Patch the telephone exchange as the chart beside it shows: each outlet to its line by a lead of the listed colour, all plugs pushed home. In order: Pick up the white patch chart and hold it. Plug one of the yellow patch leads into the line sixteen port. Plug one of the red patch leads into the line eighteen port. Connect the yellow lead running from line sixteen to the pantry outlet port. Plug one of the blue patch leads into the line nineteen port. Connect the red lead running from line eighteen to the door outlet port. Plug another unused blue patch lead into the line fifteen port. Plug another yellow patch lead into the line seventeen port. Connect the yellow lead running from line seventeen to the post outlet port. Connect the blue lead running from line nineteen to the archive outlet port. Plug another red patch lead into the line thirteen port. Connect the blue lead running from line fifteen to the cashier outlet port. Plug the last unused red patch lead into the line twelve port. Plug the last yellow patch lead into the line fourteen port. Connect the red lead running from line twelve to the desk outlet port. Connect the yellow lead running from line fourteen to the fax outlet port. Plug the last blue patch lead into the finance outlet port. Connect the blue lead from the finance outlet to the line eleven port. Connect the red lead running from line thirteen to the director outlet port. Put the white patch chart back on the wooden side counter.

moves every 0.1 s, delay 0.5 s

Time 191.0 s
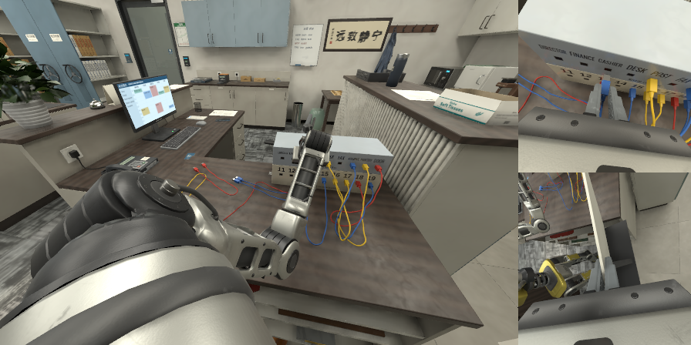C535 R630546222470581550594535500004e595514146 L545591391512574566598500482014e510592303 E555535

L500500501
L501500503
L501500505500500499500
L501500506
L501500506
L500499505
L500500505
L501500506
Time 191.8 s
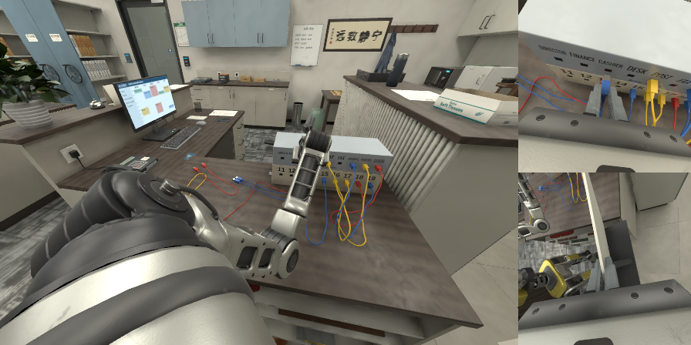C535 R630546222470581550594535500004e595514146 L546591391512574566598500482014e510591304 E555535

L501500507
L501501508
L501501509
L501501510
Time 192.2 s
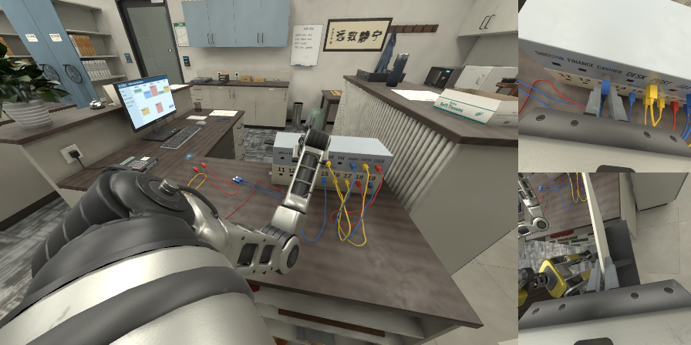C535 R630546223470581550594535500004e595514146 L546591394512574566598499482014e510590305 E555535

L501501512
L501501512
L501501511
hold
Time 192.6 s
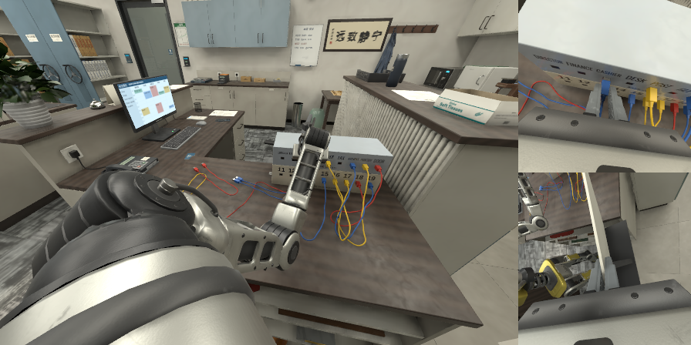C535 R630546223470581550594534500004e595514147 L547591396512575565598499482014e511589307 E555535

hold
L501501506
L500501502503500499514
L500501501
